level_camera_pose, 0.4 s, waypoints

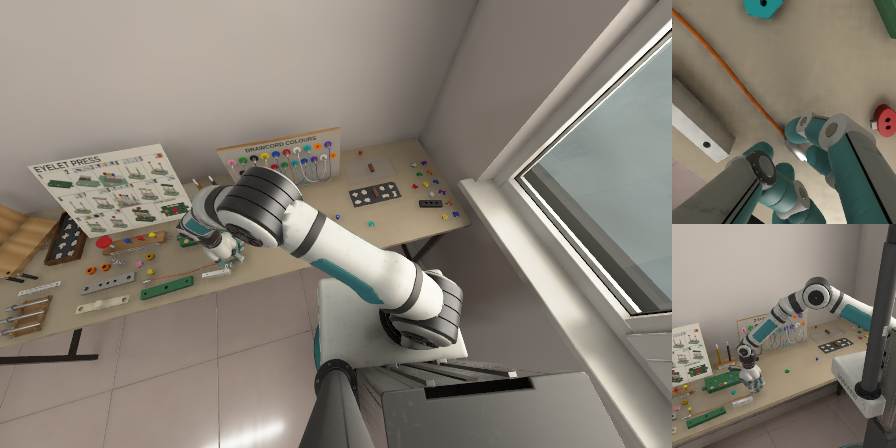R -389 806 303, 2 100 1, 97 -2 23, 37, tips 0 28 100, 15 -5 147, 16 21 147, -15 21 146, -16 -5 146. Base. Camera 837, 0 88 48, 100 0 0
R403701326502600501597498523037t500500500i500500500m500500500r500500500l500500500 B500500500

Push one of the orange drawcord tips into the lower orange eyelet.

R403705326502600501597498523037t500500501m500499500r500500501
